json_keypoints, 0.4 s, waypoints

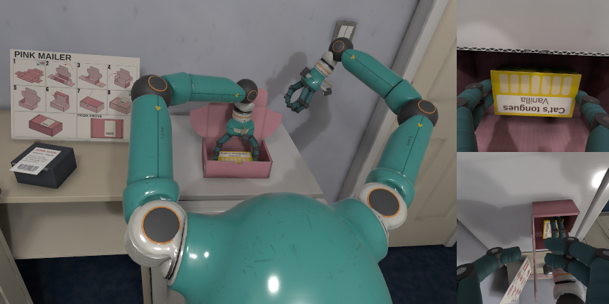R 571 -216 205, 6 53 -84, -99 12 0, 28, tips 0 -23 129, 12 22 131, -12 22 131. L 515 -41 47, 1 0 -100, 12 99 0, 114, tips 0 69 146, 12 -62 147, -12 -62 147. Base. Camera -294 237 627, 80 -25 -55, -22 -97 11
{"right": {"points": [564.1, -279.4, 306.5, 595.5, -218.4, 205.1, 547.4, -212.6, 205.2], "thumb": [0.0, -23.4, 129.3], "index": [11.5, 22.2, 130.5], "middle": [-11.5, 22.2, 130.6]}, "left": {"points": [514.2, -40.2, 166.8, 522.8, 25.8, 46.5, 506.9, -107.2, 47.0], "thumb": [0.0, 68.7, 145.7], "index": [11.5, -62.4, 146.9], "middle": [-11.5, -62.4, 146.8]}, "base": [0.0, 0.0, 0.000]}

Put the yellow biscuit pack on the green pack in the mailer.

{"right": {"points": [564.1, -279.3, 306.5, 595.6, -218.4, 205.1, 547.3, -212.6, 205.2], "thumb": [0.0, -23.3, 129.3], "index": [11.5, 22.7, 130.5], "middle": [-11.5, 22.3, 130.5]}, "left": {"points": [514.3, -38.8, 167.7, 522.9, 27.0, 47.5, 507.0, -105.6, 47.9], "thumb": [0.0, 69.6, 147.3], "index": [11.5, -64.9, 148.5], "middle": [-11.5, -64.9, 148.4]}}
